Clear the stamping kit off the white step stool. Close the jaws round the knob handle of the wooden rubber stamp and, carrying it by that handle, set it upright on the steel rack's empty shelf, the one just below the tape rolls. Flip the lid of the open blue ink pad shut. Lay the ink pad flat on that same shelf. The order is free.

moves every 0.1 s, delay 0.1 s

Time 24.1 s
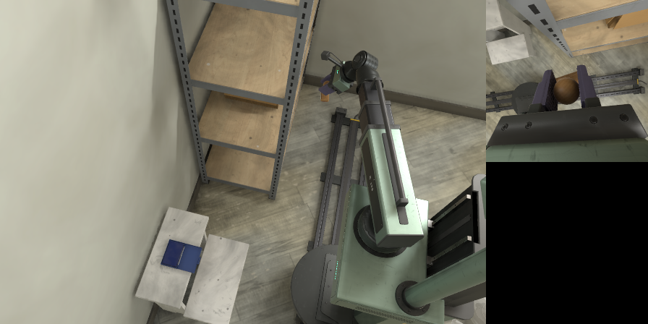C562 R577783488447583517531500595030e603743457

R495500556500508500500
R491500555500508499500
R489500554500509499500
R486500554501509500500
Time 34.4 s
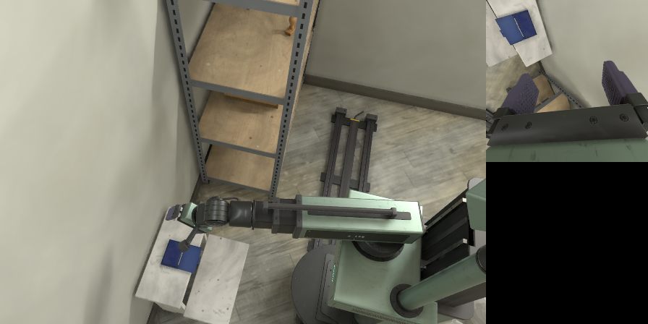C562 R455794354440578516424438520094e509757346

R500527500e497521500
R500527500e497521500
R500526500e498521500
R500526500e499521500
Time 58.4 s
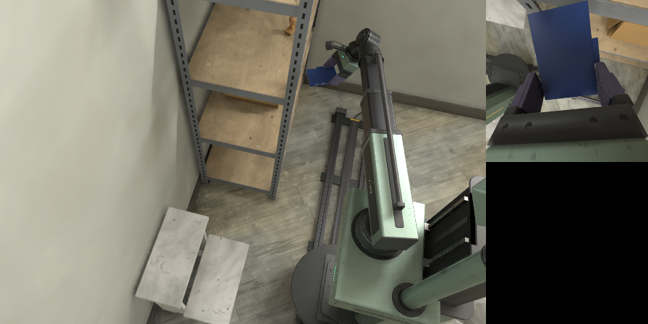C562 R582790507447585495492500600075e607749485

R456499537501513500500
R454500535500512500500
R454500534500512500500
R455500534501512501500
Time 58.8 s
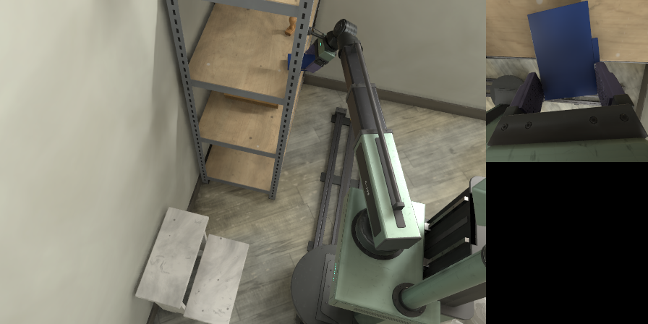C562 R565790521447585504508501600075e594749493

R461499529501510501500
R468499524500508500500
R475499518500506500500
R483500512501504500500
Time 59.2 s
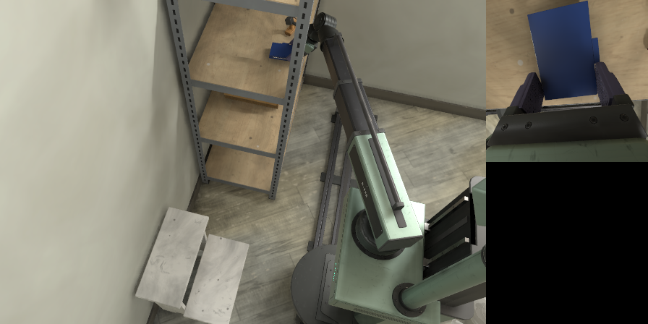C562 R548790534448585512523500597075e577749503

R491499506501502500500
hold
hold
hold
R500502500
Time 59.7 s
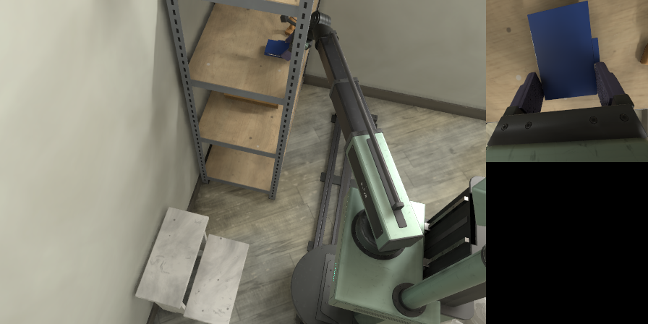C562 R546790535449585514525500597075e575749504

R500507500e500507500
R500510500e501511500
R500509500e501510500
Re501505500
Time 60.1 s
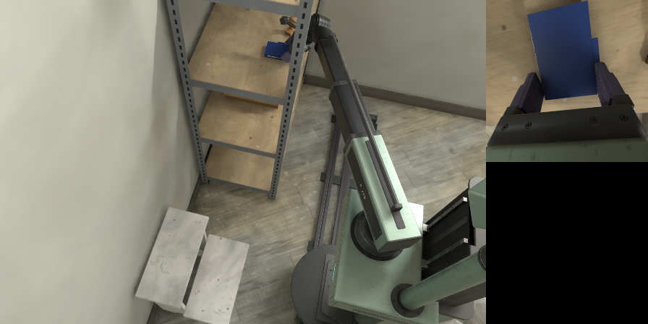C562 R546794535449585514525500597075e575752504

R500501500
hold
hold
R500501500500500500513
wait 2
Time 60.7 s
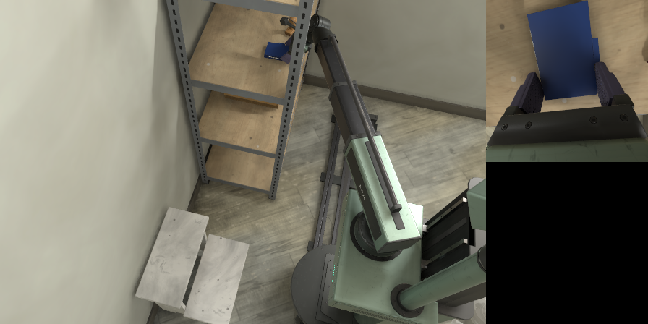C562 R546794535448584514525500597075e575753504

hold
hold
hold
R501499500500500501506
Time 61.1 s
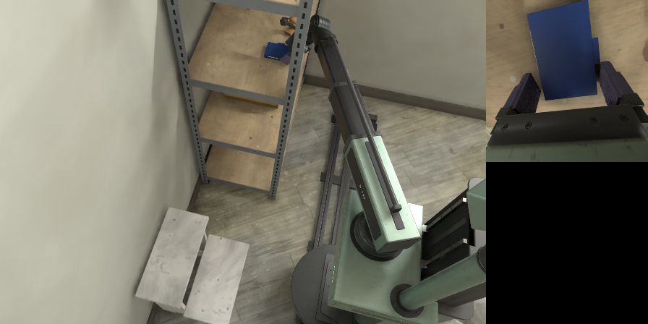C562 R546794535449585514525500597088e575753504

R506496499501500504500
R513492497502500508500
R523489493503500511500
R533488491503500511500
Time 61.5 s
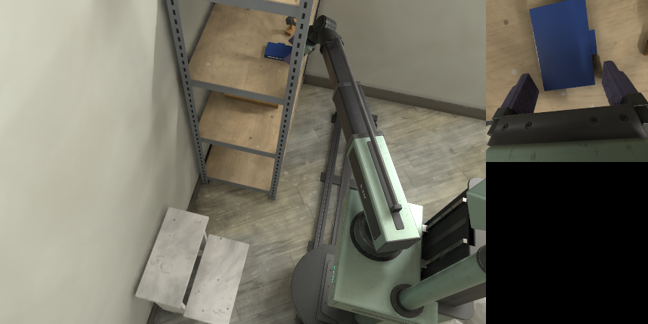C562 R552791534440578516525500597094e584753501

R541491490502500508500
R543495489501500505500
R537497490
R530498493500500501500
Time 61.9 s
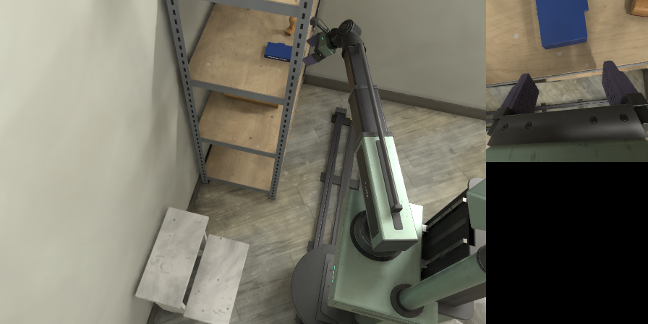C562 R570788529433572518525500597094e602753495

R522499495
R514499496500500500500
hold
R501501500
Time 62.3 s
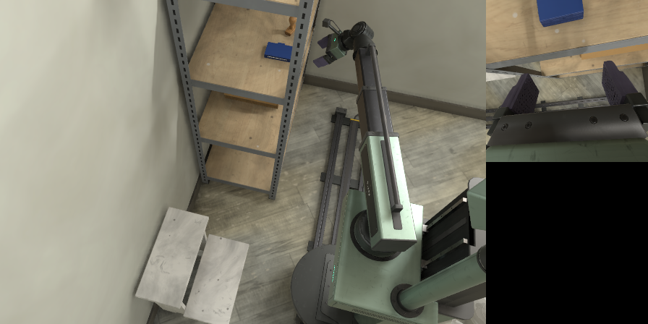C562 R577787527433572518525500597094e608752493

hold
hold
hold
hold
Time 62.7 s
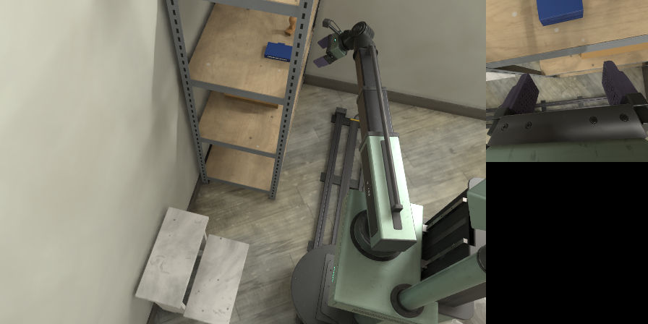C562 R577788527433572518525500597094e608752493

hold
hold
hold
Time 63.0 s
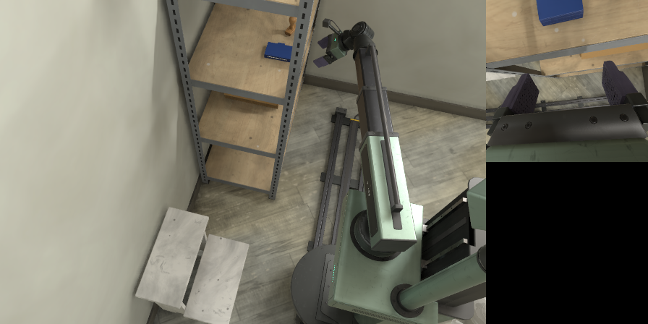C562 R577788527433572518525500597094e608752493

R500500500
done
